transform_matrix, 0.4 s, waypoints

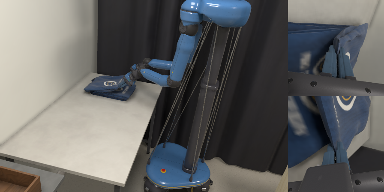R 575 -165 114, 71 7 -70, 69 6 72, 7. L 553 56 114, 72 7 -69, 69 6 72, 7. Base. Camera -85 1723 945, 22 -86 -45, -95 -30 10
right matrix: -0.095 0.694 0.714 0.575 0.995 0.062 0.073 -0.165 0.007 0.717 -0.697 0.114; gripper: 0.007
left matrix: -0.093 0.690 0.718 0.553 0.996 0.065 0.067 0.056 0.000 0.721 -0.693 0.114; gripper: 0.007
base: 0.000 0.000 0.000

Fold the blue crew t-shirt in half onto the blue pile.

right matrix: -0.096 0.696 0.711 0.549 0.995 0.067 0.068 -0.168 0.000 0.714 -0.700 0.093; gripper: 0.005
left matrix: -0.101 0.698 0.709 0.527 0.995 0.071 0.071 0.053 -0.001 0.713 -0.701 0.093; gripper: 0.006
